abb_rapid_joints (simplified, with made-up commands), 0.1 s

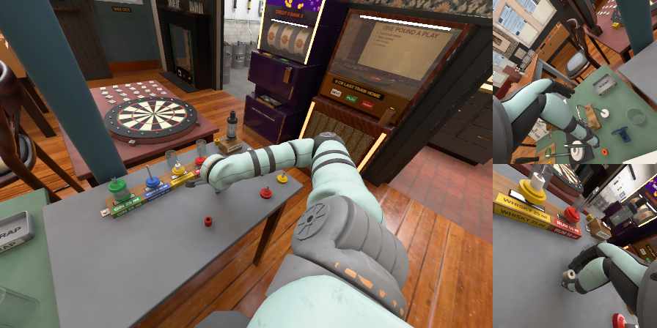R joints 32 79 -42 130 75 -116 148, 408 -371 18, 0 0 -100, 61 -79 0, 20, tips 13 23 104, 18 56 105, 4 56 105. L joints 97 75 -61 113 109 -101 93, 516 205 284, 0 0 -100, -100 0 0, 81, tips 13 10 103, 18 -89 104, 3 -90 105. Torso joints 233. Base. Head -52 37. Camera 118 -69 515, 40 -63 -67, -78 -61 11
T_ROB_R: MoveAbsJ [32.3,79.4,-41.6,130.1,75.1,-115.7,148.2], v10, fine, tool0;
T_ROB_R: g_MoveTo 19.9;
T_ROB_R: Set_thumb [12.8,23.1,104.4];
T_ROB_R: Set_index [17.6,55.8,105.1];
T_ROB_R: Set_middle [3.8,55.5,105.2];
T_ROB_L: MoveAbsJ [96.9,74.8,-60.8,112.9,108.7,-100.8,92.7], v10, fine, tool0;
T_ROB_L: g_MoveTo 80.6;
T_ROB_L: Set_thumb [12.7,10.3,103.3];
T_ROB_L: Set_index [17.8,-89.0,104.3];
T_ROB_L: Set_middle [3.4,-89.5,105.2];
Set_torso [233.4];
Set_base [0.0,0.0,0.0];
Set_head [-52.4,37.1];

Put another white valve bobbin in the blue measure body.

T_ROB_R: g_MoveTo 12.7;
T_ROB_R: Set_thumb [12.8,27.1,104.4];
T_ROB_R: Set_index [17.6,51.8,105.1];
T_ROB_R: Set_middle [3.8,50.5,105.2];
